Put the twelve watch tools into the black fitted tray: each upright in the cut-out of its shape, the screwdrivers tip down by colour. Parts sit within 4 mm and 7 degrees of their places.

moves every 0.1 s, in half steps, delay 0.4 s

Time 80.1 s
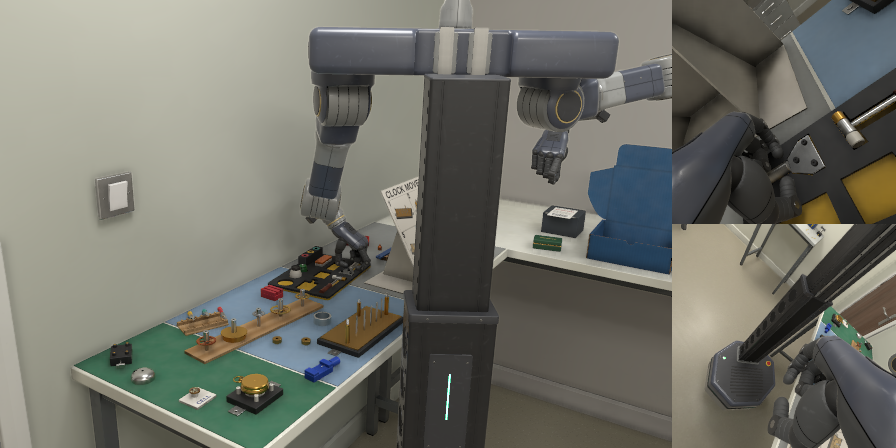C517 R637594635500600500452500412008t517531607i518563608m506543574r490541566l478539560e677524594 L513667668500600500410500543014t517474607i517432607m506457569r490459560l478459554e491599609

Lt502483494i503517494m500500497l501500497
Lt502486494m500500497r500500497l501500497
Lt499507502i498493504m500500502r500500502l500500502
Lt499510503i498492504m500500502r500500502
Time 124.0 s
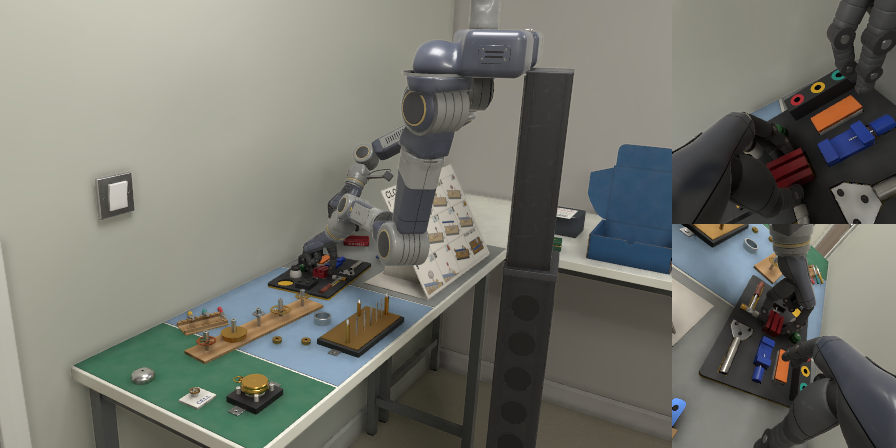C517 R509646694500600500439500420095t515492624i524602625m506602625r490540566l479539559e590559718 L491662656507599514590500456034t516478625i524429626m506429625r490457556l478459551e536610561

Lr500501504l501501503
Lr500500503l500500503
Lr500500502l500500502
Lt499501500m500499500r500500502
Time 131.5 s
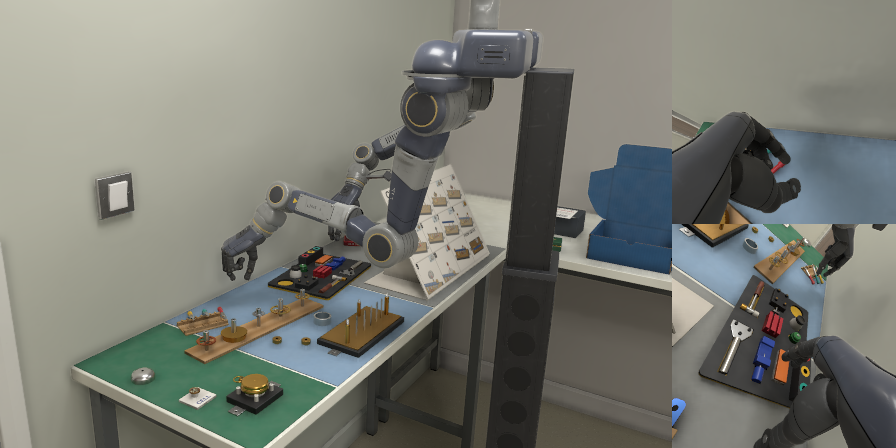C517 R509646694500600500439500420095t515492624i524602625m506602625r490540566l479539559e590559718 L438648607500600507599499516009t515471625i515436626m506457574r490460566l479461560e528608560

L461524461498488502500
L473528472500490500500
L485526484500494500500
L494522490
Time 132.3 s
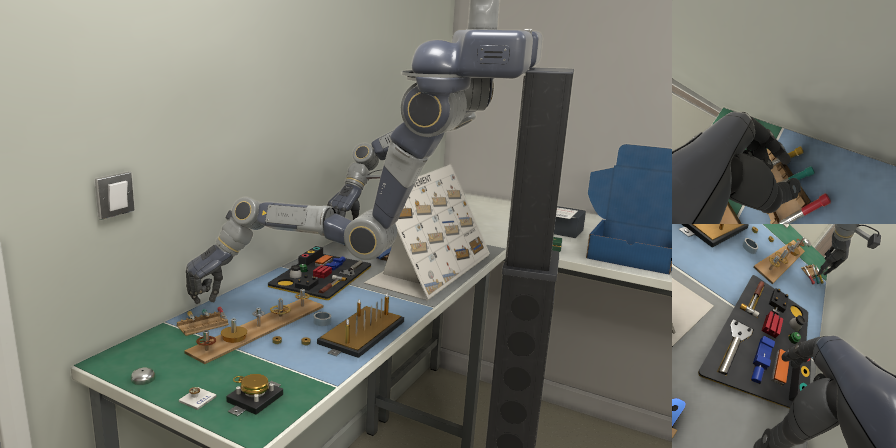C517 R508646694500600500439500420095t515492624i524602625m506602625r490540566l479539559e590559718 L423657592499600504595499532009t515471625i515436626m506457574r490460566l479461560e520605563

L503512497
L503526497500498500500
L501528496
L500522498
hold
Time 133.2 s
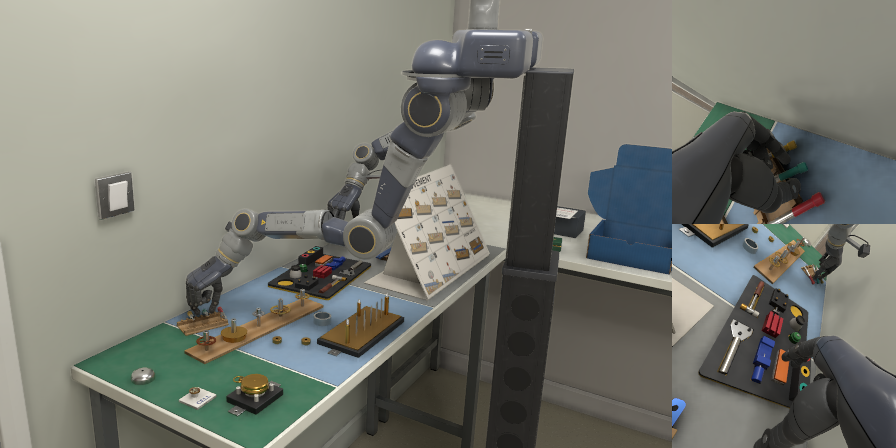C517 R509646694500600500439500420095t515492624i524602625m506602625r490540566l479539559e590559718 L422664592499600504594500533009t515471625i515436626m506457574r490460566l479461560e519605563

Lt500494500i501506500
Lt500495500i501506500
Lt500498499i500502499
Lt501494498i501506498m500500499l500500499
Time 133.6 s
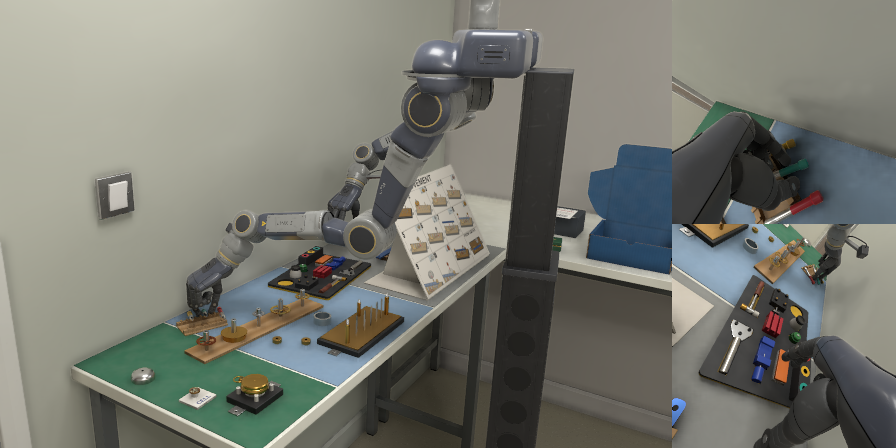C517 R509646694500600500439500420095t515492624i524602625m506602625r490540566l479539559e590559718 L423664592499600504594500533003t515466625i516440626m506457574r490460566l479461560e519605563

Lt501490496i501510496m500500497r500500497l501500497
Lt501487496i502512496
Lt501488496m500500497r500500497l501499497
Li502512495m500500497r500500497l501500497
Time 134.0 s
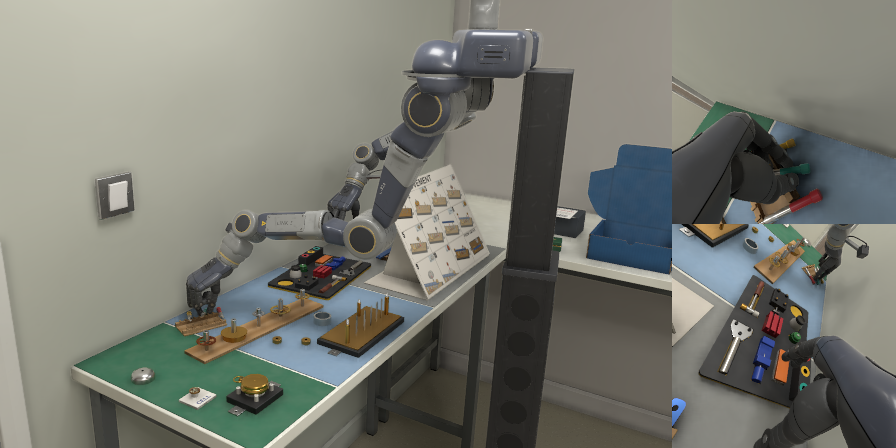C517 R509646694500600500439500420095t515492624i524602625m506602625r490540566l479539559e590559718 L422664592499600504594500533000t515464625i516443626m506457574r490460566l479461560e519605563

Lm500500497l500500498
Li502512496m500500497r500500497l500500498
L500496498
L502480498m500500497r500499497l500499498
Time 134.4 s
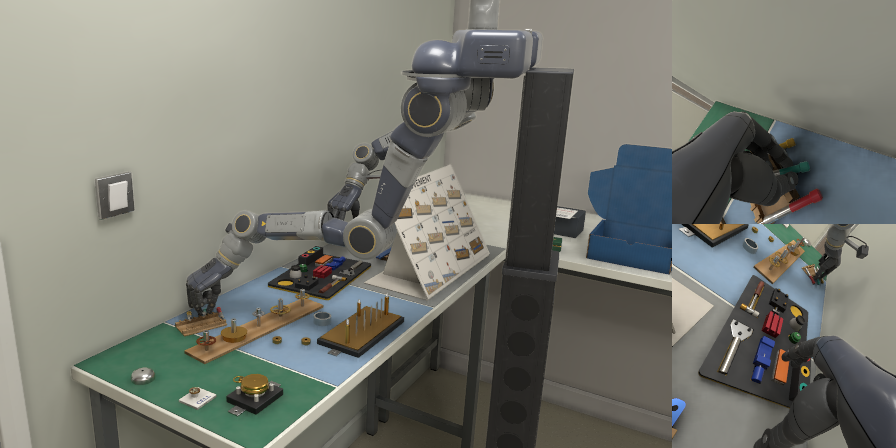C517 R509646694500600500439500420095t515492624i524602625m506602625r490540566l479539559e590559718 L422664592499600504594500533000t515463624i516444626m506456571r490460563l479461556e519605563

L506462501502502500500
L514444511504510501500m500500497l500499498
L524434524506518501500r499499499
L536448534508526502500
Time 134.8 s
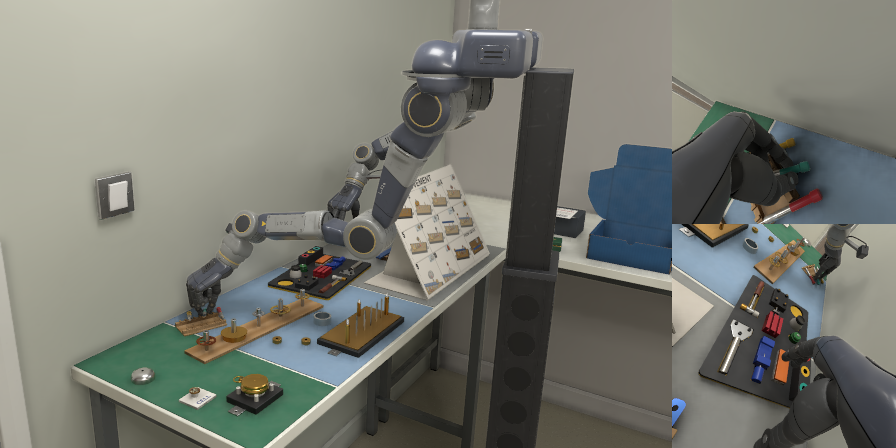C517 R509646694500600500439500420095t515492624i524602625m506602625r490540566l479539559e590559718 L423664592499600504594500533000t515463624i517444626m506456567r491460559l479460554e519605563

L542468542508532502500m500499498r499499499l500499499
L543486546510534502500
L543496548512534503500
L545500547510534500500
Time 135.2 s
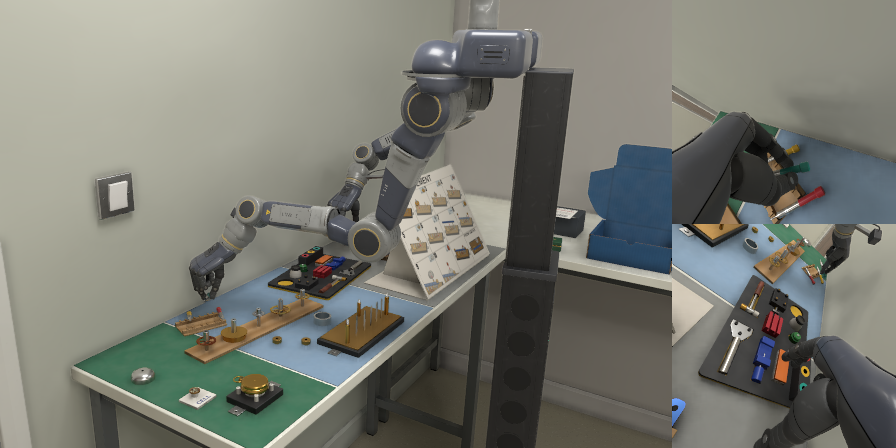C517 R509646694500600500439500420095t515492624i524602625m506602625r490540566l479539559e590559718 L426651596498600508597500524000t515463624i517444626m506456564r490458557l479459551e524607561

L547500549511534498500
L550500552511534498500
L556500555511534498500
L555500557511534496500
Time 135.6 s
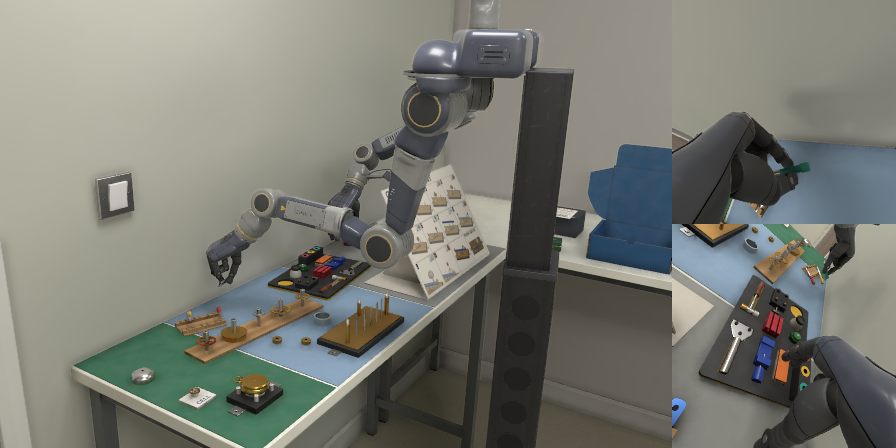C517 R509646694500600500439500420095t515492624i524602625m506602625r490540566l479539559e590559718 L436649607500599515600500498000t515463624i517444626m506455562r490458556l478458551e530609558

L552500554511534496500
L548500551511534496500
L548500551511534496500
L546504551510534494500
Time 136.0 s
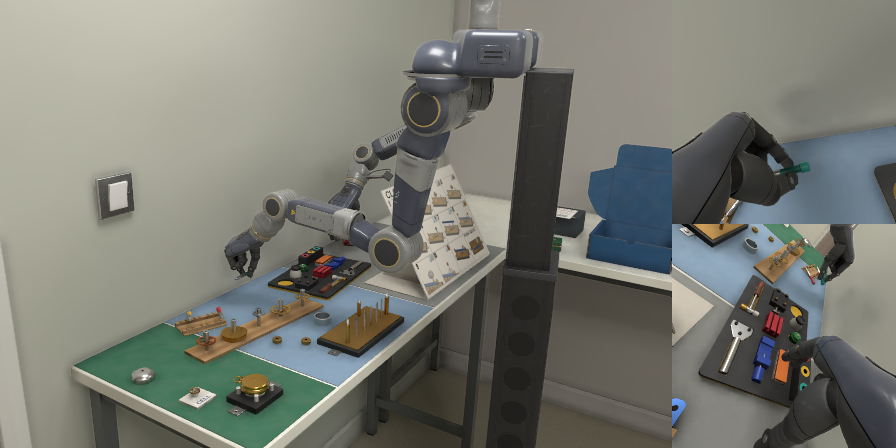C517 R509646694500600500439500420095t515492624i524602625m506602625r490540566l479539559e590559718 L447649620506597522596500472000t515463624i517444626m506455562r490458556l478458551e533610556

L545510549510532494500
L540524543507530495500
L533536536507524495500
L522536521505514497500
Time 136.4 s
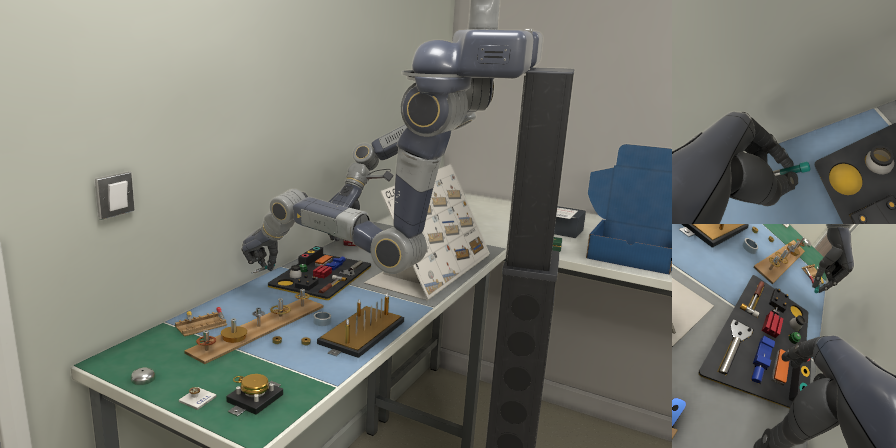C517 R509646694500600500439500420095t515492624i524602625m506602625r490540566l479539559e590559718 L457649631514596526587500451000t515463624i517444626m506455562r490458556l478458551e534610556

L511528506502506498500
L504516501
hold
hold
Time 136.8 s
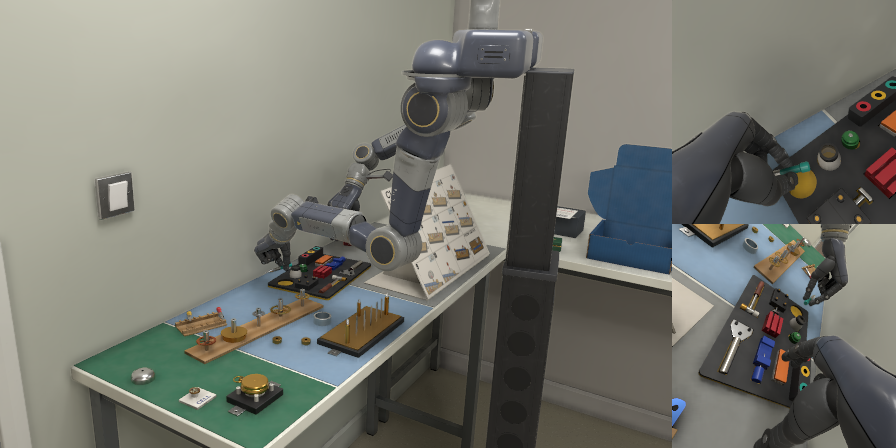C517 R509646694500600500439500420095t515492624i524602625m506602625r490540566l479539559e590559718 L466654641524593527574500433000t515463624i517444626m506455562r490458556l478458551e531609557

hold
L503500497498494502500
L503502497495486503500
L503502497495478505500
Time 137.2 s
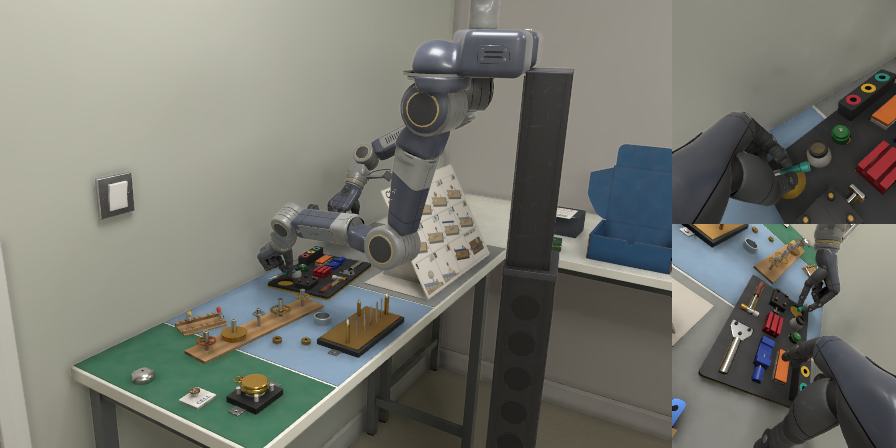C517 R509646693500600500439500420095t515492624i524602625m506602625r490540566l479539559e590559718 L467658642525593527572500431000t515463624i517444626m506455562r490458556l478458551e531609558

L503502497494476507500
L503506497495480505500
L503508497497486503500
L501514496
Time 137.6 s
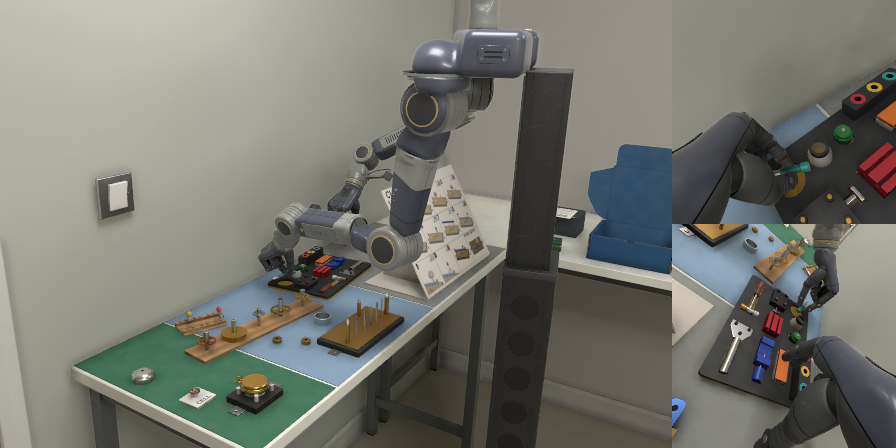C517 R509646694500600500439500420095t515492624i524602625m506602625r490540566l479539559e590559718 L468659642522594526577500436000t515463624i517444626m506455562r490458556l478458551e532609557

L503520497498498500500t502491497i501509496r500499500
L502514498t500497499i500503499
Lt500501500i500499500r500501500
Lt499502500i500498500r500501500
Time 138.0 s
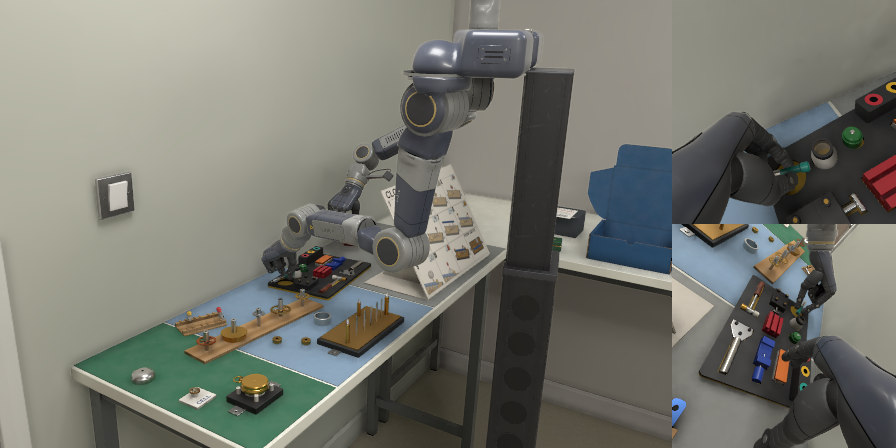C517 R509646694500600500439500420095t515492624i524602625m506602625r490540566l479539559e590559718 L468661642515595526585501447000t515463624i517444626m506455562r490458556l478458551e535610556

Lt500503500i500497500
Lt500504500i500496500
Li499495500m500501505r500500503l501502502
Lt500503500r500501504l501502505
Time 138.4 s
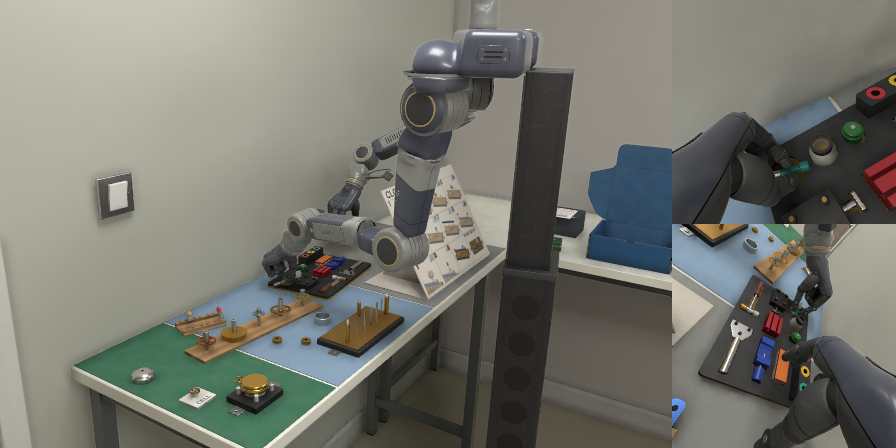C517 R509646694500600500439500420095t515492624i524602625m506602625r490540566l479539559e590559718 L468663642516596525585500447001t515465625i516443626m506455562r490458556l478458551e535610557

Lt500503500m500501508r500501507l500501504
Lt500503500m500500504l500501503
Lm500499504r500500504l500500503
Lt500503501m500500502r500500502
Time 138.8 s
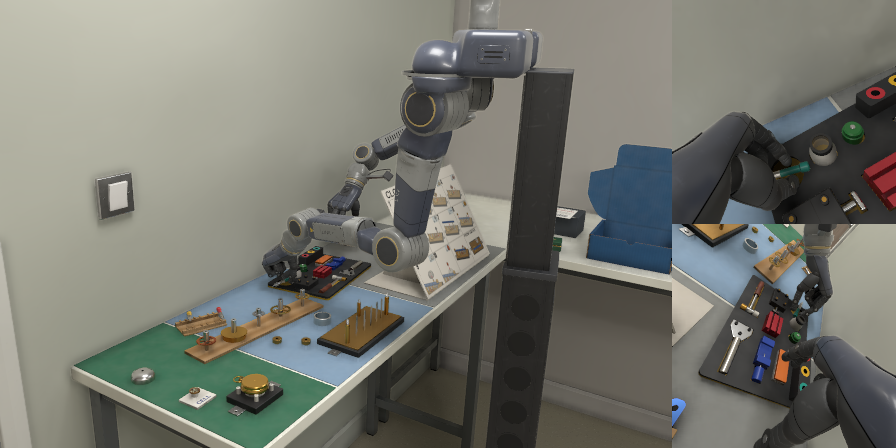C517 R508646694500600500439500420095t515492624i524602625m506602625r490540566l479539559e590559718 L468663642516596525585500447005t515467624i516438626m506456566r490459559l479460553e535610557

Lm500500503r500500502
Lt500504501l500500502
Lm500500502
Ll501500501
L502498498495502505500l501500501
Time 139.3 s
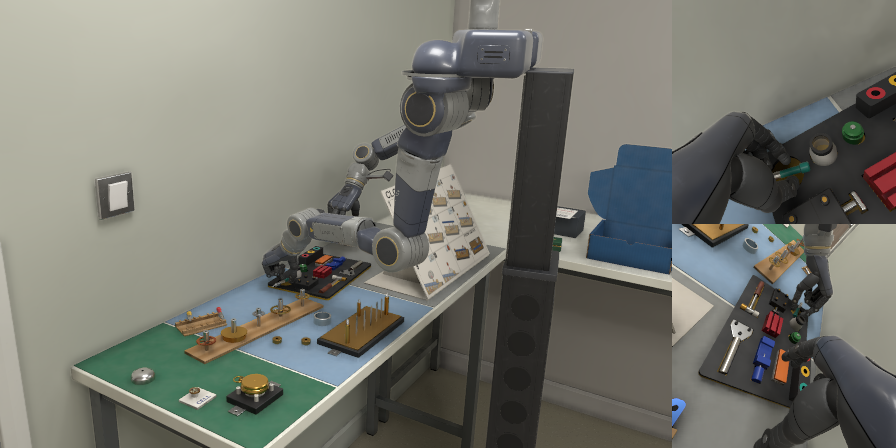C517 R509646694500600500439500420095t515492624i524602625m506602625r490540566l479539559e590559718 L468663642516596525585500447006t515468624i516437626m506456573r490460565l478460558e535610557

L502496498486502509500
L504496501477504513500t501504501
L503496503471506518500
L503496503471506520500t500504501
L503496503471506522500
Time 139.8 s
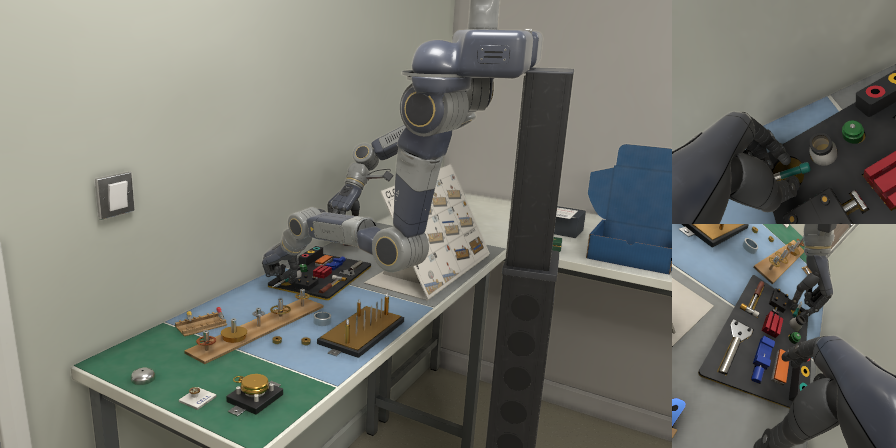C517 R508646694500600500439500420095t515492624i524602625m506602625r490540566l479539559e590559718 L468663642514597522585500447006t515468624i516437626m507457574r490459566l479461559e535610557

L504498501469506522500
L506500501469506522500
L506502501471506522500t499502500
L506502501471506522500
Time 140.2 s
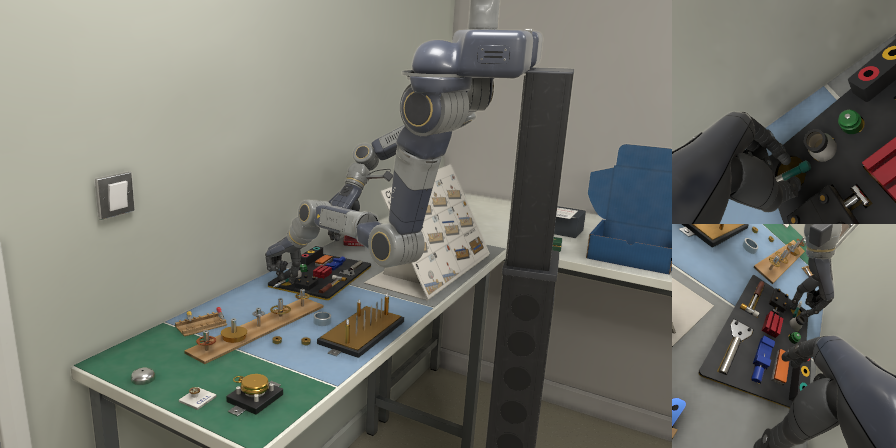C517 R509646694500600500439500420095t515492624i524602625m506602625r490540566l479539559e590559718 L468662642500600501583500444008t516470625i516437626m507457574r490459566l479461560e533609560

L505502503471506522500t499502500
L505504503471506522500
L506506501473506521500
L504504501477504520500t500501500
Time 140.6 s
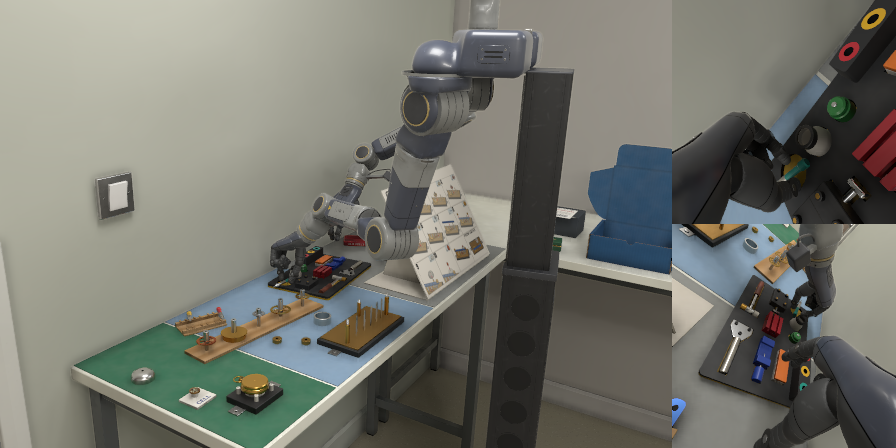C517 R509646694500600500439500420095t515492624i524602625m506602625r490540566l479539559e590559718 L468663642481595475579500439008t515470624i516437626m507457574r490459566l479461560e530607566

L504502499483504515500
L502500498490502510500
L502500498495500505500
Lt501500501
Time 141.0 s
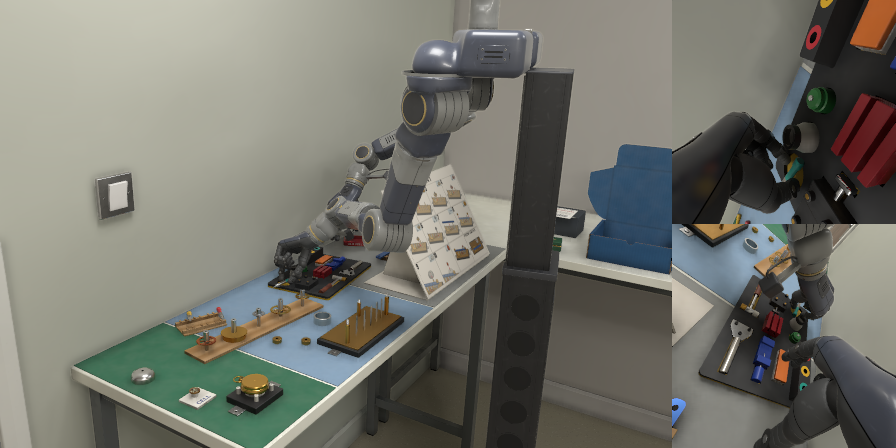C517 R509646694500600500439500420095t515492624i524602625m506602625r490540566l479539559e590559718 L468663643466585460577500436008t514470624i516437626m507457574r490459566l479461560e529606571

hold
Lt501496500i500505500
Lt501493500i500506500
Li501506500
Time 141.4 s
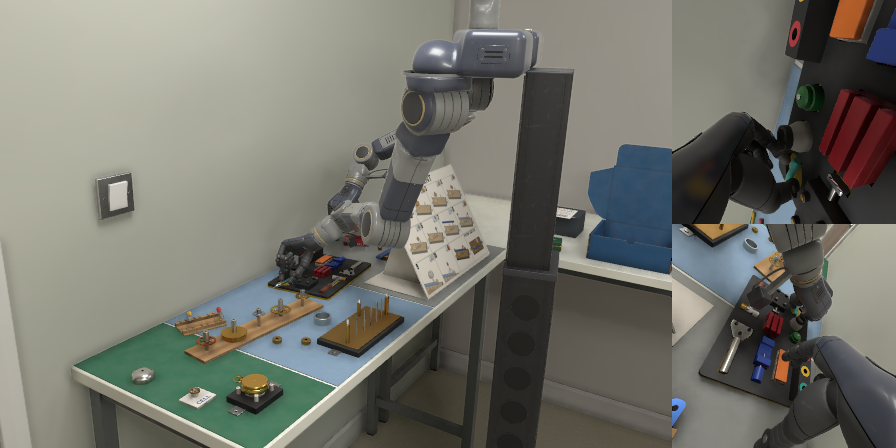C517 R509646694500600500439500420095t515492624i524602625m506602625r490540566l479539559e590559718 L468663643460579454576500435008t514470624i516437626m507457574r490459566l479461560e528604574

Lt500494500i501506500
Lt500498500
Lt501495498i501506498m500500499l500500499
Lt501490496i501510496m500500497r500500497l500500498
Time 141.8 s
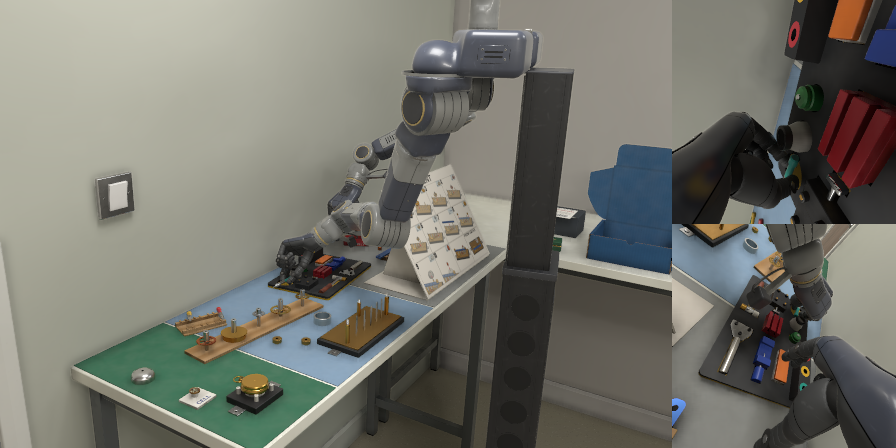C517 R509646694500600500439500420095t515492624i524602625m506602625r490540566l479539559e590559718 L468663643461579454576500435000t515464625i516442626m507457574r490459566l479461560e528604574

Lt502487495i502511495l501500497
Lm500500497r500500497
Lt501488496m500500497r500500497l501499498
Lm500500497r500500497l500500498
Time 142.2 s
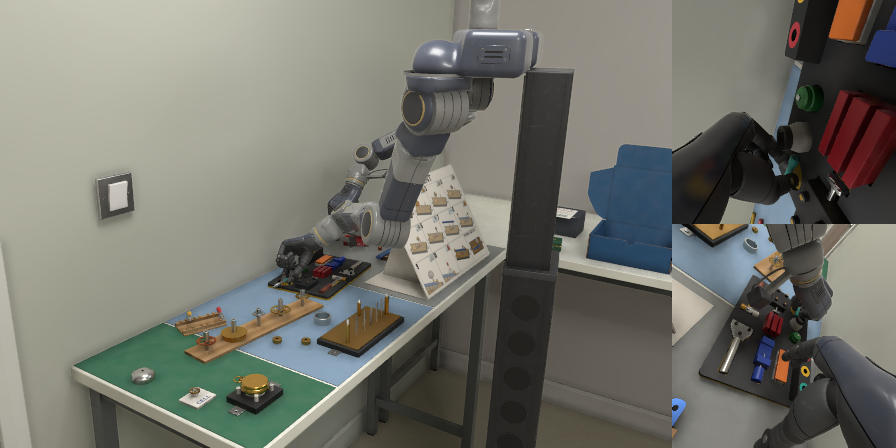C517 R509646694500600500439500420095t515492624i524602625m506602625r490540566l479539559e590559718 L468663643461579454576500435000t515464625i516444626m507456574r490460566l479461559e528604574

Lt501489497m500500497r500500497l500500498
hold
R502500500 L500496498i501511496m500500497r500499497l500499498
R507500514 L500480498
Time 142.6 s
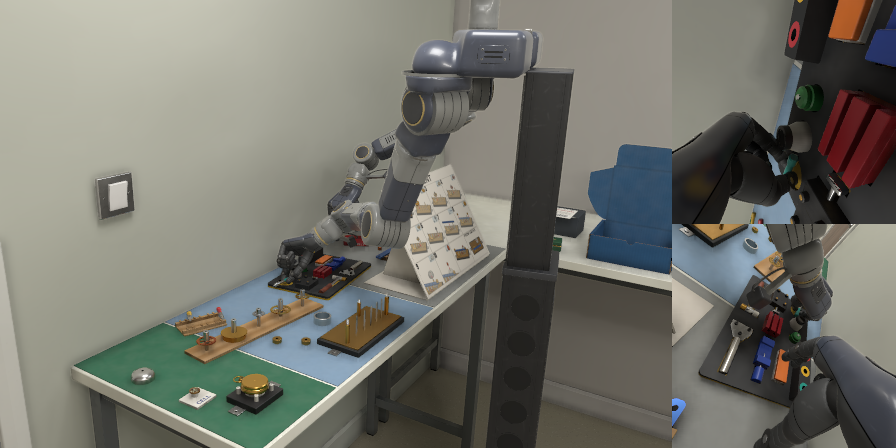C517 R509646694500600500439500420095t515492624i524602625m506602625r490540566l479539559e590559718 L468663643461579454576500435000t515462624i517444625m507456569r490460561l479460555e528604574

R515498534500502500500 L502458500504500499500t502489496m500500497r500499498l500499498
R525498555500504500500 L505438507512496492500
R530498570500504500500e517500498 L507428516517494485500m500499498r500499498l500499498
R529498572e511498498 L508440520523492480500
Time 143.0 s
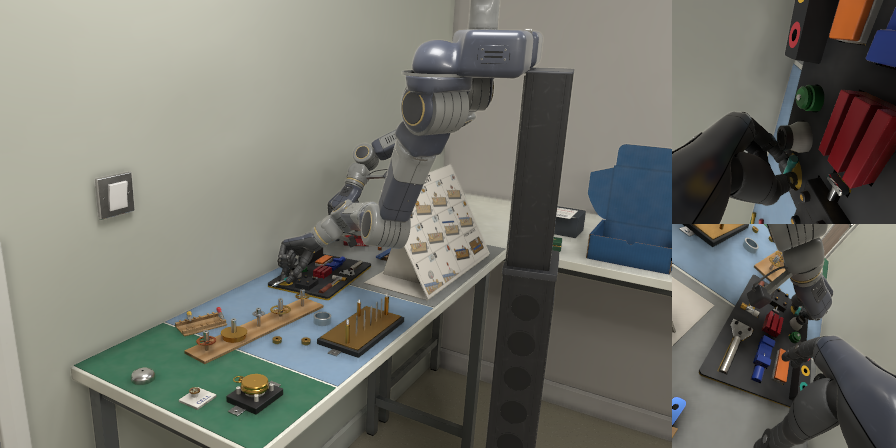C517 R509647695500600500439500420095t515492624i524602625m506602625r490540566l479539559e590559718 L468662643461580454576500435000t515462624i516444625m507456566r490459558l478459553e528604574

R525498563500502500500e509500498 L507460524527490477500
R519500545500504500500 L507476524529490478500
R512500529 L509484524531492480500
R506498511 L511488525531492480500
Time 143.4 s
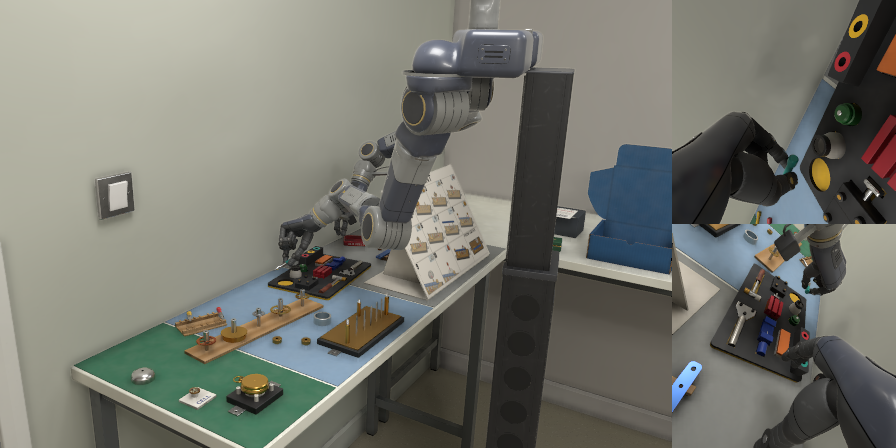C517 R514646708500600500438500422095t515492624i524602625m506602625r490540566l479539559e594560717 L469650646468587461578501437000t515462624i516444625m507456563r490458556l478458551e528605573

L511490525531490480500
L511490527531490480500
L512490529531492480500
L513488536530492482500
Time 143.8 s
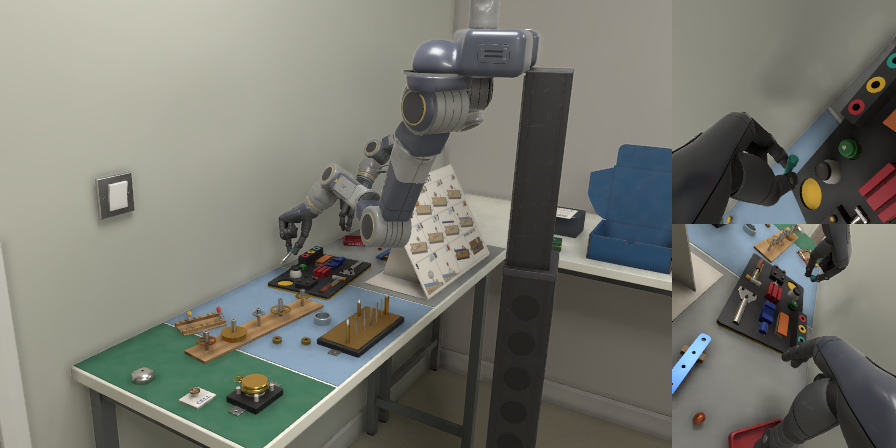C517 R518647717500600500436499423095t515492624i524602625m506602625r490540566l479539559e596560717 L472645653486597481582501443000t515462624i516444625m507455563r490458556l478458551e528604573

L515488542532492482500
L517488543532492482500
L518488541532490482500
L518488541532490484500
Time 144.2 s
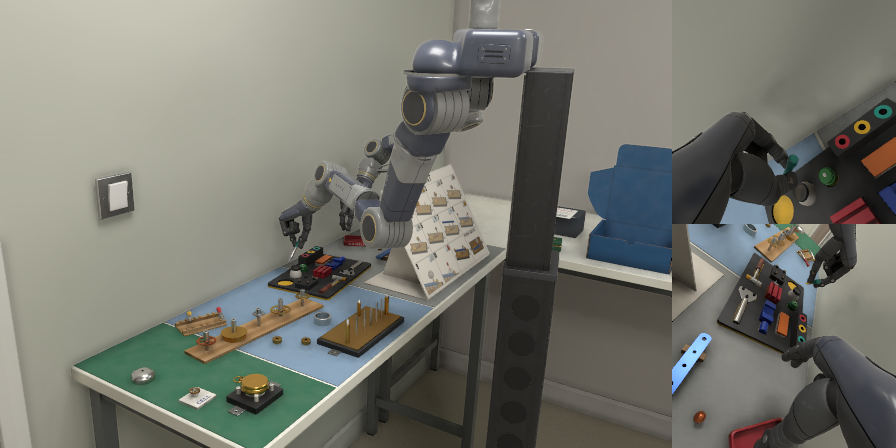C517 R518647717500600500436500423095t515492624i524602625m506602625r490540566l479539559e596560717 L475643662503600506587500450000t515462624i516444625m507455563r490458556l478458551e528604573

L518490539534492485500
L517492536534492485500
L517492536534490485500
L517494536534490487500
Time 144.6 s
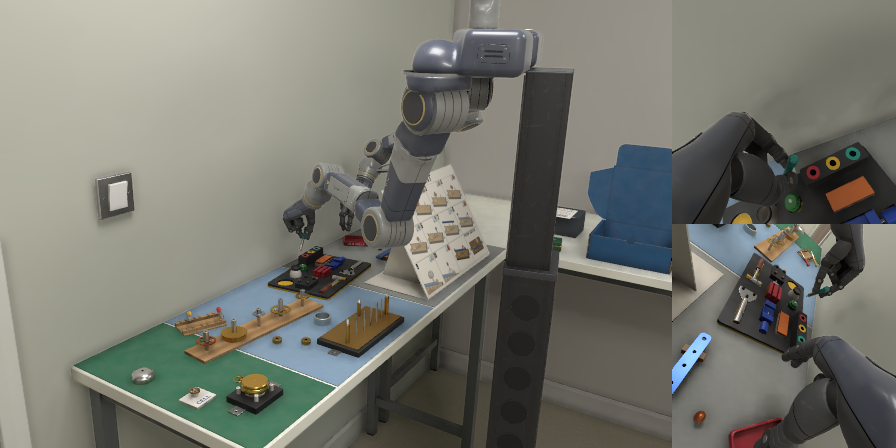C517 R518647717500600500436500423095t515492624i524602625m506602625r490540566l479539559e596560717 L479641671514595528590500456000t515462624i516444625m507455563r490458556l478458551e529604574

L517498536534492487500
L516502532531492488500
L514506528529492490500t503489496r499499500
L510514521520496494500
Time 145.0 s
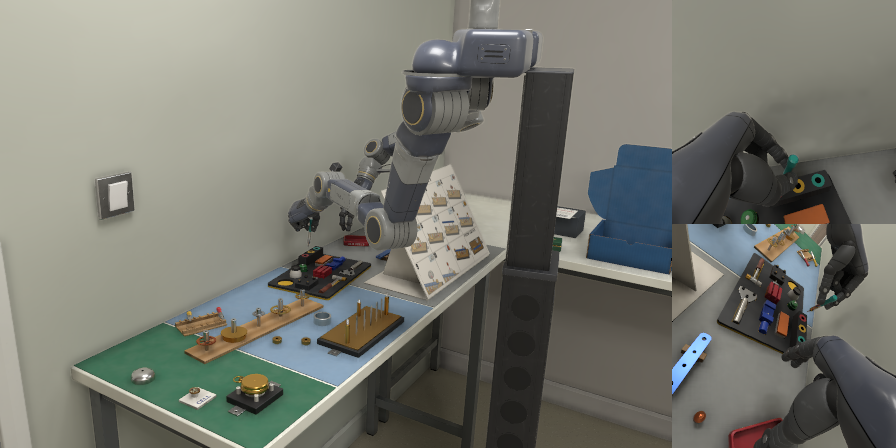C517 R518647717500600500436500423095t515492624i524602625m506602625r490540566l479539559e596560717 L482639681521583552592500462000t515462624i516444625m507455563r490458556l478458551e531605574

L506518511513498497500
L503510503
hold
hold
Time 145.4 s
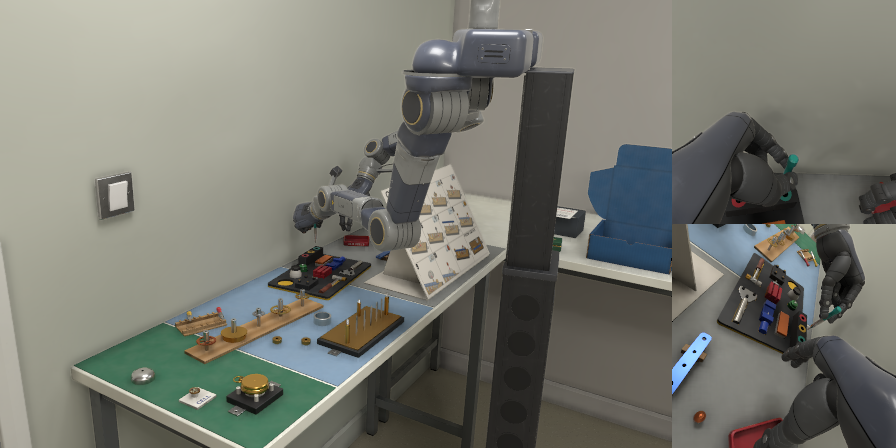C517 R518647717500600500436500423095t515492624i524602625m506602625r490540566l479539559e596560717 L486640690525567570594500467000t515462624i516444625m507455563r490458556l478458551e533605574

L500498498
hold
L500500498
L502504498501498506500
L502510498501498513500
L504518499502500511500
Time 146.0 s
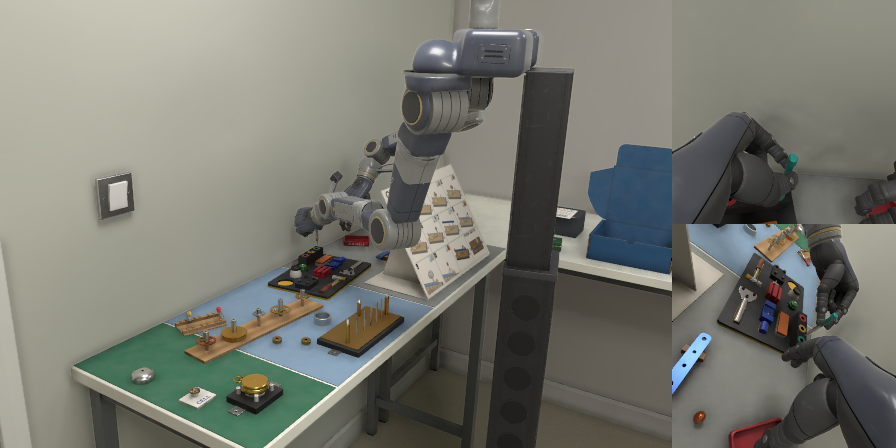C517 R518647717500600500436500423095t515492624i524602625m506602625r490540566l479539559e596560717 L486642691525564573595500468000t516462624i516444625m507455563r490457556l478458551e533605574

L502524498501500506500
L502524498
L502526498
L500526498
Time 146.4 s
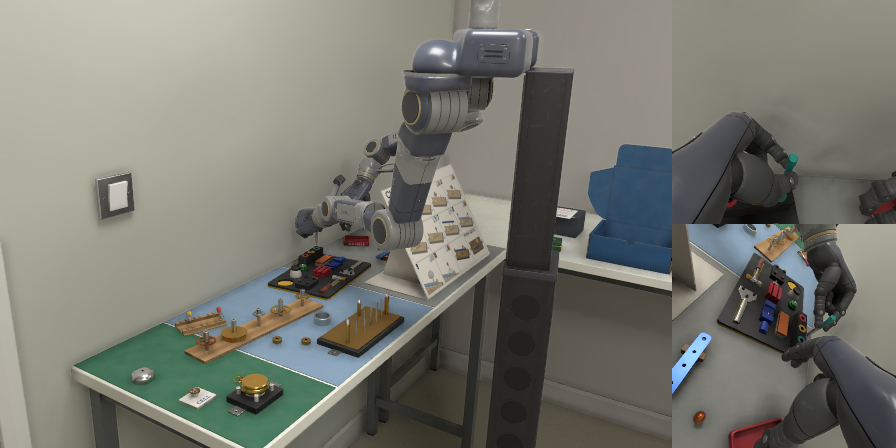C517 R518647717500600500436500423095t515492624i524602625m506602625r490540566l479539559e596560717 L486645691520565573595506468000t516462624i516444625m507455563r490457556l478458551e534605574

L501520496t501492497i501508497
L503510497t500497499i500503499
Lt500501500i500499500
Lt500502500i500498500
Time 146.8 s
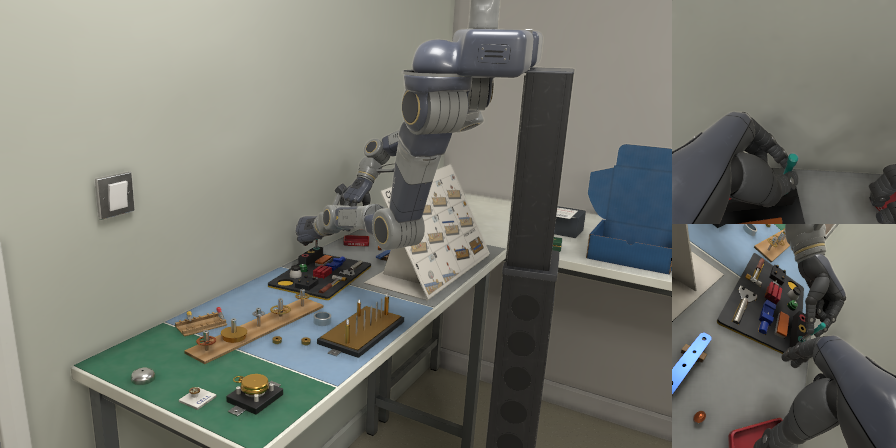C517 R518647717500600500436500423095t515492624i524602625m506602625r490540566l479539559e596560717 L486650692519565573595507468000t516462624i516444625m507455563r490457556l478458551e535605576

Lt501503500i500497500
Lt500504500i499496500
Lt500505500i499494500m500502503r500502504l500502504
Lm500503505r500501504l500501503
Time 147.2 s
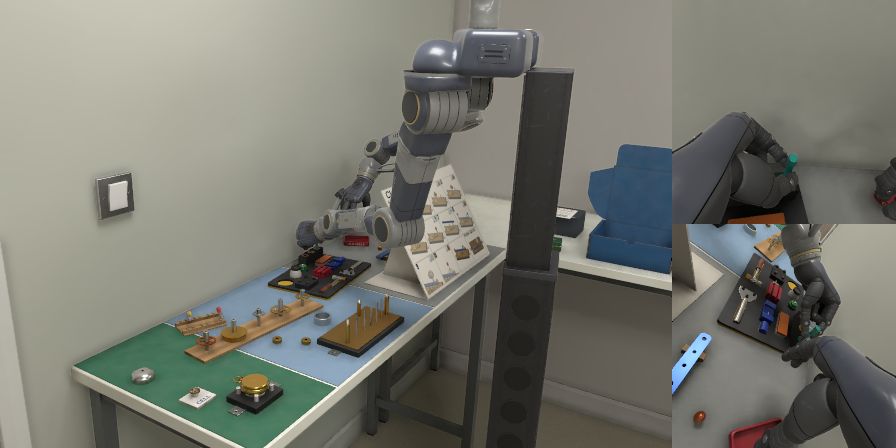C517 R518647717500600500436500423095t515492624i524602625m506602625r490540566l479539559e596560717 L486652691519565573595507468000t515464624i516443626m507455563r490457556l478458551e535605576

Lm500501507r500500505l501502505
Lr500501505l501500503
Lr500500504l500500503
Lm500500502r500500502l500500502
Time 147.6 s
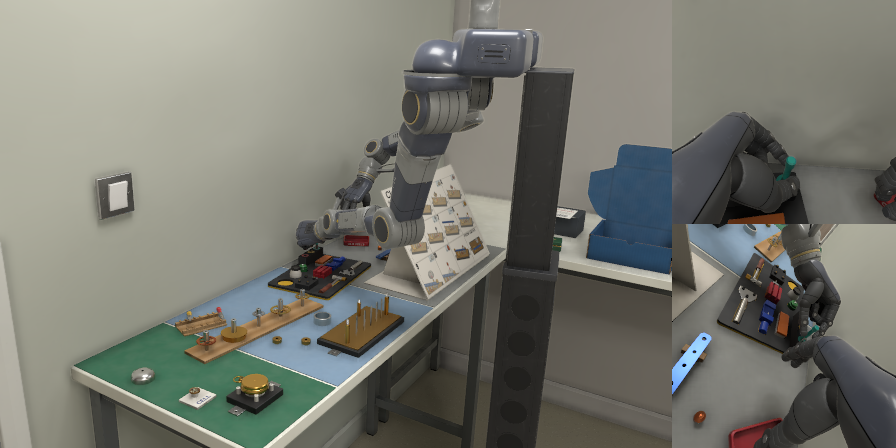C517 R518647717500600500436500423095t515492624i524602625m506602625r490540566l479539559e596560717 L486652691519565573595507468007t515469624i515438625m507457565r490459558l478459553e535605576

Lm499500502r500500502
Lm499500502l501500501
Lm500500502l501500501
L499496496m500499502r500501501
L495486485l500501501
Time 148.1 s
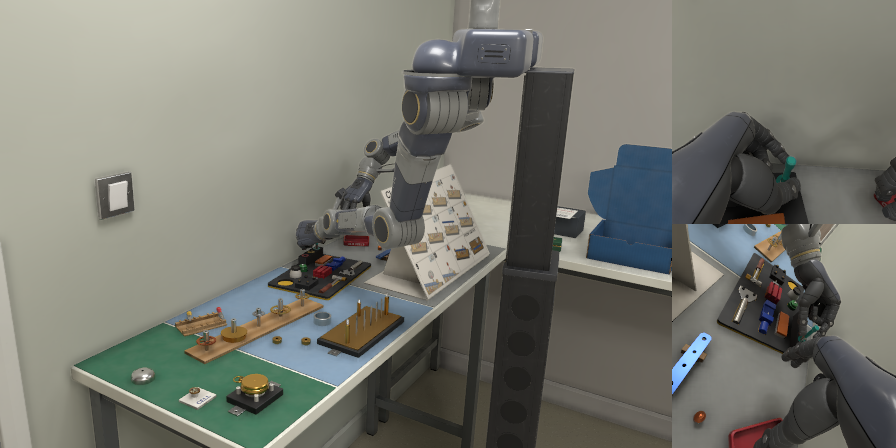C517 R518647717500600500436500423095t515492624i524602625m506602625r490540566l479539559e596560717 L486652691519565573595507468009t515470624i515436625m507457572r490459564l478460558e535605576

L490472471500498500500
L478462450496496501500
L468458432494494501500
L458464419491492502500
L449476415487490501500
L443486414485486501500
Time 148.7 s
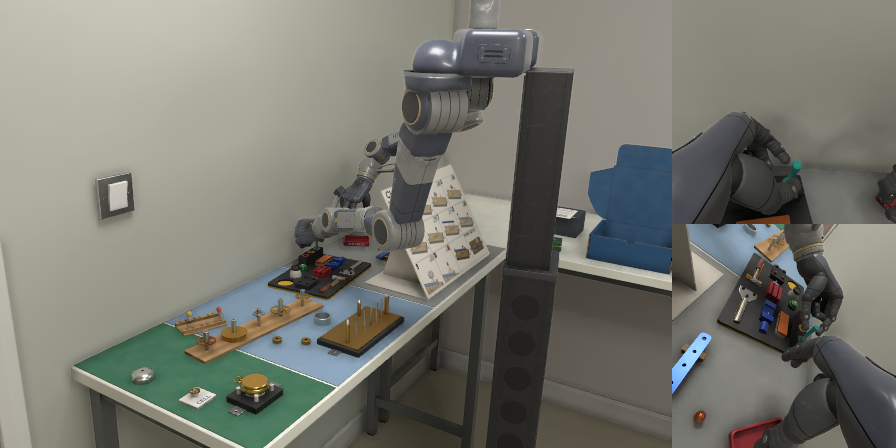C517 R518647717500600500436500423095t515492624i524602625m506602625r490540566l479539559e596560717 L485649689519566573595507469009t515470624i515436625m506456574r490460566l478461559e535606573

L441494414485486503500
L441502414485486503500
L441506414484484501500
L441506414482482500500
